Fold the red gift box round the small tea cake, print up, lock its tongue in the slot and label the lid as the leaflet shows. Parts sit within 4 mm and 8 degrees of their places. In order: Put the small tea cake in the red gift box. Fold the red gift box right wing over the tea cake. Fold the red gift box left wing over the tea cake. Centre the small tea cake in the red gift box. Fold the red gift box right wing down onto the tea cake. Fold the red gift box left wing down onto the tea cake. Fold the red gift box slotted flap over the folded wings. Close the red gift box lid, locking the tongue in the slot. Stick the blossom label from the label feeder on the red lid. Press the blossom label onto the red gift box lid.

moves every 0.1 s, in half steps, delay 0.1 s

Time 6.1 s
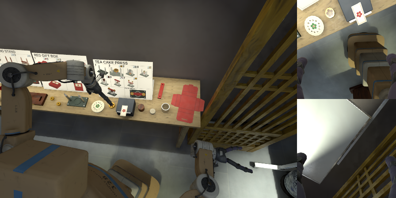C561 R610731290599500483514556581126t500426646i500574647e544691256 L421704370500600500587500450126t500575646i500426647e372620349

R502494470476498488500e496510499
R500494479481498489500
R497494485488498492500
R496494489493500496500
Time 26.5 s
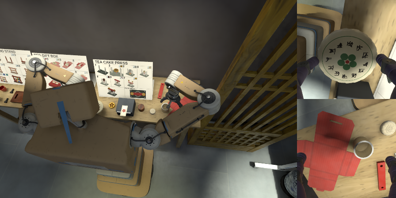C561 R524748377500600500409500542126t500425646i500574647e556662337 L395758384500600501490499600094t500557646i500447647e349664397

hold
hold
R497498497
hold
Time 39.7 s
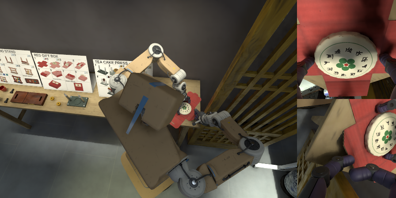C561 R568777366483590540465457583000t500507643i500512608e596688292 L551783389523595479567500574109t500563646i500438647e498687434

Rt500494503
R497496500t500492504
R492498506 Lt500500501
R487500510 Li500502501
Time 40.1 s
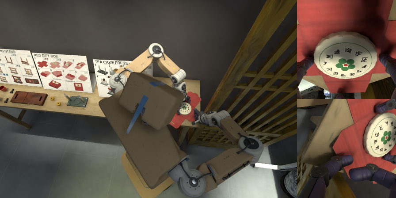C561 R568778367482590540465456583000t500502645i500512608e596689293 L551783390523595479567500574109t500563645i500437646e498687434

R485498511
R485496511
R487494510 Li500503501
R490494505
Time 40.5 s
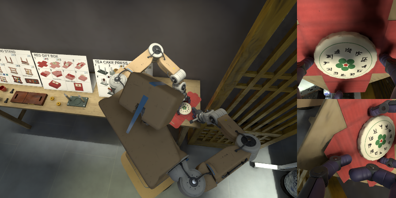C561 R565778370482590540465456583000t500501646i500512608e595689296 L551783390524595479567500574109t500563646i500437646e498687434

R496498502
R500506497
R504512493 Li500503502
R508514491e501504496
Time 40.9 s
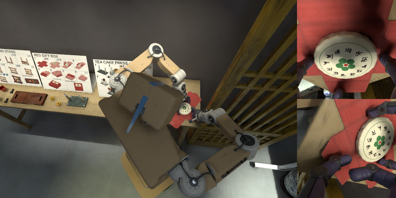C561 R564778371482590540465456583000t500501646i500512608e594690297 L551783390524595479567500574109t500563646i500438646e498687434

R508518491
R507516492
hold
R500502497
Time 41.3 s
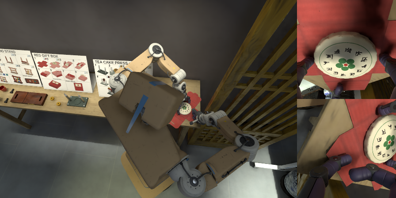C561 R566782369482590540465456583000t500501646i500512608e594692296 L551783390523595478567500574109t500563646i500438647e499687434

Rt500499500
hold
hold
R501484496t500499501
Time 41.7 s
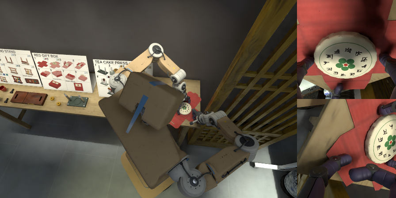C561 R566783369483590540465456583000t500500646i500512608e594692296 L551783390523595478567500574109t500563646i500438647e499687434

R504472493500502500500 Li500504501
R514476483
R525486474
R524500476
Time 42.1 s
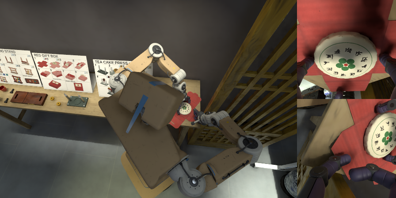C561 R568778367483590540466456583000t500499647i500512608e596689293 L551783390523595478567500574109t500563646i500438647e499687434

R517512480
R509520489
R503518497 Lt500499500
R498510499
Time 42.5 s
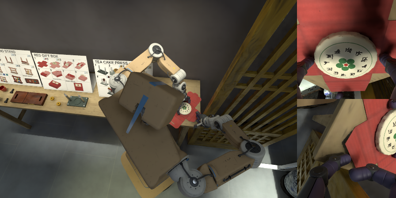C561 R571781363483590540466456583000t500499647i500512608e598691289 L551783390523595479567500574109t500563646i500438647e498687434

hold
Li500504501
R498498499
hold
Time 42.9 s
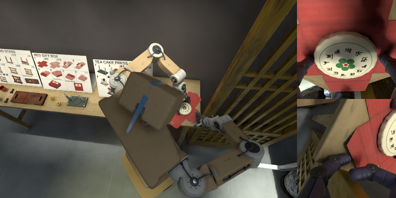C561 R571783363483590540466456583000t500499647i500512608e597692289 L551783390523595478567500574109t500563646i500438647e499687434

R499502502
R496504502
R492500503
R489498506
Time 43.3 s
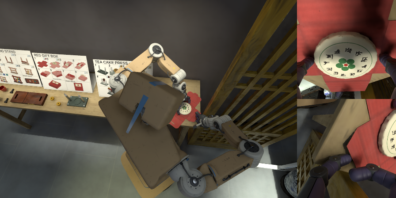C561 R571783364483590540466456583000t500500646i500512608e597692290 L551783390523595478567500574109t500563646i500438647e499687434

R492496506
R496492502t500500499
R496488502 Li500504501
R496484502t500501500e500486503
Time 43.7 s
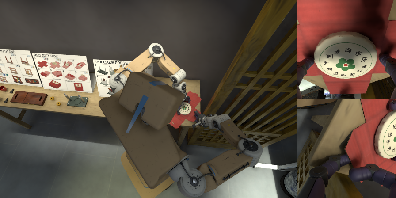C561 R570783365483590540466456583000t500499646i500512608e597692291 L551783390523595478567500574109t500563646i500438647e499687434

R493482505e498486509
R490484505t500501500e496492510
R489484506e496492510
R489488509
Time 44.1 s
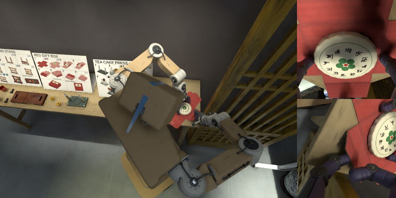C561 R568779366483590540466456583000t500499647i500512608e596690292 L551783390523595479567500574109t500563646i500438646e499687434

R487490510
R487492510
R487494510t500502499
R487496510 Lt500498501
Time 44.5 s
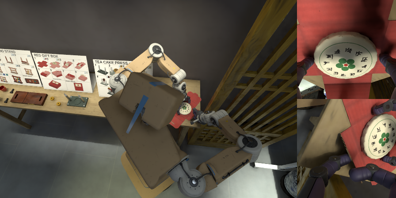C561 R566778368483590540466456583000t500499646i500512608e595689294 L551783390523595479567500574109t500563646i500438646e499687434

R487496510 Li500505501
R488494511
R492498506
R496502502
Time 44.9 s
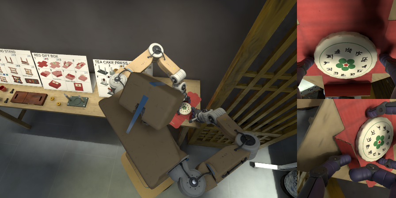C561 R564777371483590540466456583000t500499646i500512608e594689297 L551783390523595479567500574109t500563646i500438646e499687434

R501508496
R507514492t500502499 Li500505502
R508518491
R507518492
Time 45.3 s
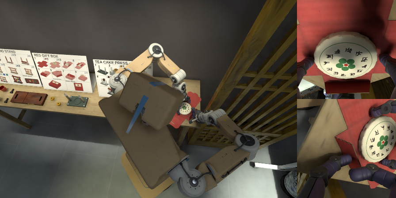C561 R564779370483590540466456583000t500501646i500512608e594690296 L551783390524595479567500574109t500563646i500438646e499687434

R502512494
R500506497
hold
Rt500500501
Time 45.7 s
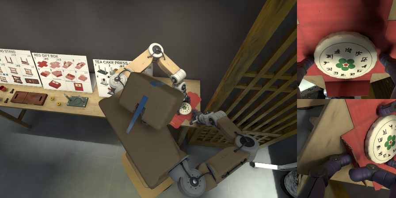C561 R566782369483590540466456583000t500501645i500512608e594692295 L551783390523595479567500574109t500563646i500438647e498687434

hold
Rt500500501
hold
R497496500
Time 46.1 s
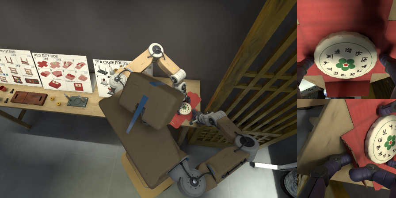C561 R566782369483590540466456583000t500500647i500512608e594692295 L551783390523595479567500574109t500563646i500438647e498687434

R497492500t500500499
R496488502501498498500
R495486503500496500500
R490484505500496500500 Li500506502
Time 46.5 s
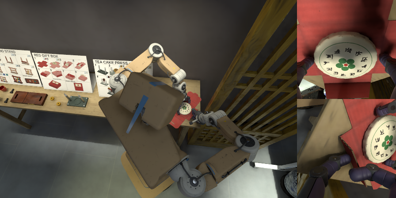C561 R565781369483590540465456583000t500499647i500512608e594692296 L551783390523595479567500574109t500563646i500438647e498687434

R487480510500496500500
R483480514500494500500
R477482517502494501500t500504498
R476488519502494501500t500504498
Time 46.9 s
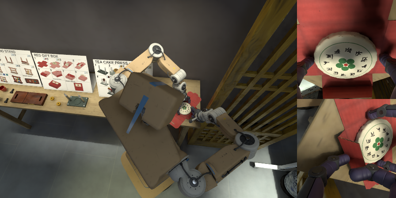C561 R563777371482590540462456582000t500498646i500512608e594689298 L551783390523595479567500574109t500563646i500438647e498687434

R480494517500494500500t500503499
R487496512500496500500 Li500506501
R493494505500496500500e494492510
R497492500500494500500t500500501
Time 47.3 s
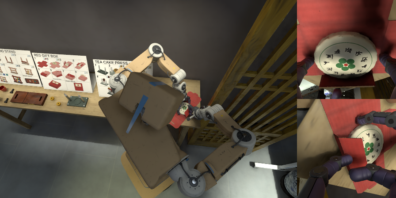C561 R559776375480590539459456580000t500502645i500512608e592689301 L551783390523595478567500574108t500563646i500438647e499687434

R498488499498494499500 Lt500497500
R495488503497496497500t500499501
R487494510495496496500
R483500514496494499500
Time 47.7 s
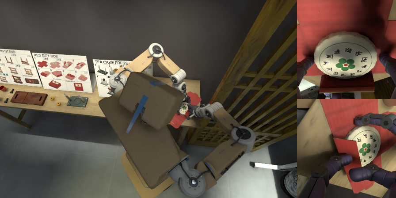C561 R559774375479591537456458579000t500501646i500512608e590686303 L551783390523595478567500574109t500563646i500438646e499687434

R481504516496494499500t500499500
R485506511497496497500
R490506505 Lt500497501
R497506500t500499501
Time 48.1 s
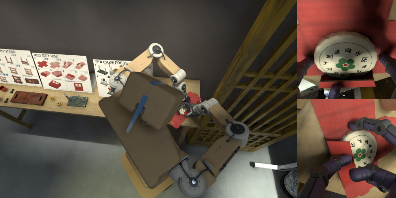C561 R555775379479592533452461578000t500501646i500512608e586686308 L551783390523595478567500574109t500563645i500438646e499687434

R503506497t500498501
R504506495
R502506494
R502506494 Lt500497502
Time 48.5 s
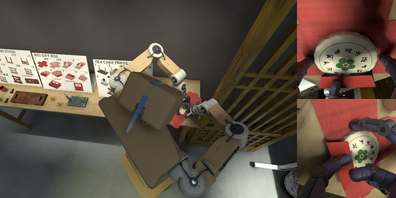C561 R555777378479592533452461578000t500501646i500512608e586687309 L551783390523595478567500574109t500563646i500438646e499687434

R501506496
R501506496t500497502
Rt500496502 Lt500497501
R501506498t500495503
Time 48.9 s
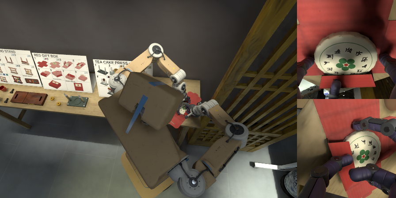C561 R556778378479592533452461578000t500503645i500512608e586688308 L551783389524595479567500574108t500563647i500438646e499687434

Rt500494503 Lt500497500
Rt500493503
hold
Rt500492503 Li500507502
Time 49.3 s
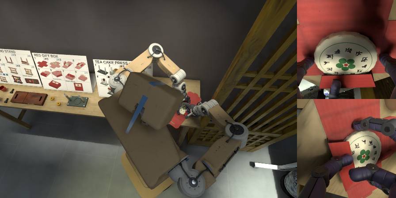C561 R556778378479592533452461579000t500503645i500512608e586688308 L551783390524595479567500574109t500563646i500438646e499687434

Rt500492503
R498506499
hold
Rt500493503
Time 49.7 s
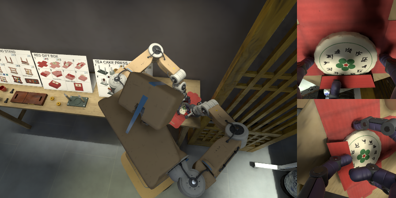C561 R556777378480592533452461579000t500501646i500512608e586688308 L551783390523595478567500574109t500563646i500438647e499687434

L496504499
L493488502t500496501
Rt500492503 L492470506
L492458506t500501500i500499500
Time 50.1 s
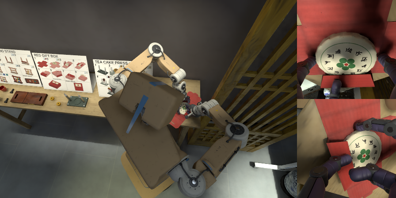C561 R556777378479592533452461579000t500501646i500512608e586688308 L550781390523595479567500574101t500560647i500443648e498686434

L492464503t500503499i500496499
Rt500493503 L496480502i500495498
Li500496499
hold
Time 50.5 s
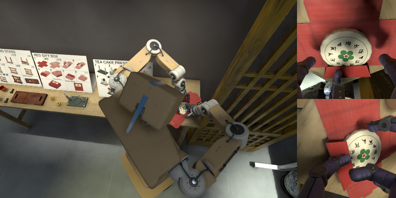C561 R556777378480592533452461579000t500499646i500512608e586688308 L549775391523595479567500574105t500562646i500440647e496682436

Rt500494503
L496496502503506500500t500488500i500510500
L490490515510518495500t500486500i500511500
L483484525513530490500i500511500
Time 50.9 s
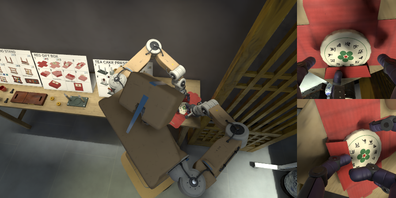C561 R556777378480592533452461579000t500500646i500512608e586688308 L549775392523595480570499572096t500556646i500443647e496682436

Rt500494504 L481484531515534492500i500511499
L481486531515534492500t500498500i500511495
L481486528515534492500t500497500i500511492
L482490527515534492500t500494497
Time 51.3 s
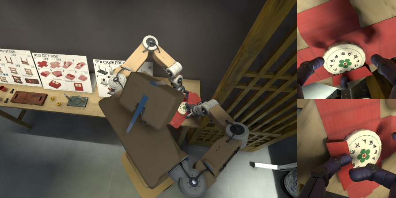C561 R556777378480592533452461579000t500501646i500512608e586688308 L545772399525595484585486551074t500548646i500458644e491678439

Rt500493503 L481496526517536493500t500492493e486484507
L482504524517534493500t500496500i500507498
L485510521517534493500t500501501i500500499
L483516520517534493500t500497498i500501500
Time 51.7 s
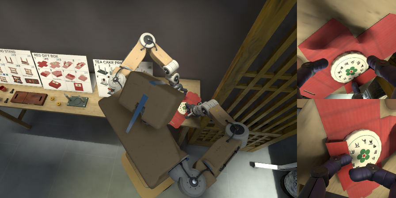C561 R556778378480592533452461578000t500501646i500512608e586688308 L542772404527596488593477528061t500541642i500463639e487675441

L484520518517534493500t500490497i500509498
L484522518515534495500t500483495i500519495e482528511
Rt500492503 L484520518517534493500t500501497i500496501
L485516514515528495500
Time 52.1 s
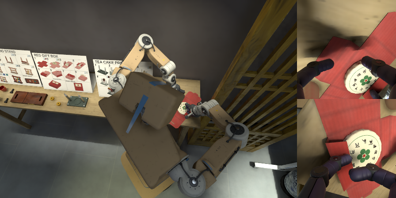C561 R556778378480592533452461578000t500501646i500512608e586688308 L539777409529595492596471499042t500532640i500473636e484678443

L492506506508516497500t500509499
L497500500
hold
hold
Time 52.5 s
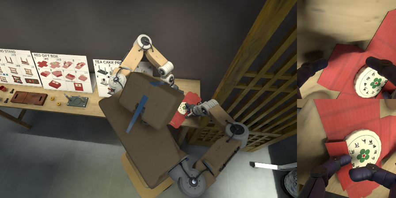C561 R556777378480592533452461578000t500500646i500512608e586688308 L537779412531595495594469484059t500538638i500463639e482680444

hold
hold
L501496496
hold
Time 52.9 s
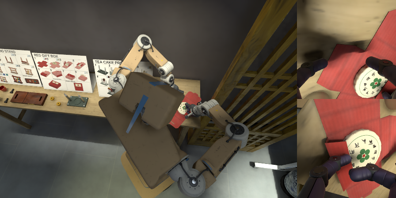C561 R556777378480592533452461578000t500500646i500512608e586688308 L537779412531595495594469485060t500538638i500462639e482680444

hold
L501506496
L501514496
L501516496502498501500
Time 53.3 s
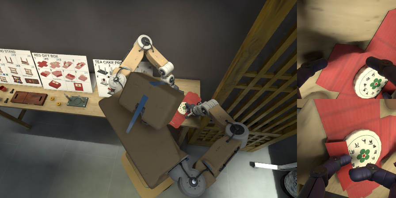C561 R556777378480592533452461578000t500500646i500512608e586688308 L537780411531595495594469485060t500538638i500462639e482680444

L501514496
L500506497
hold
hold
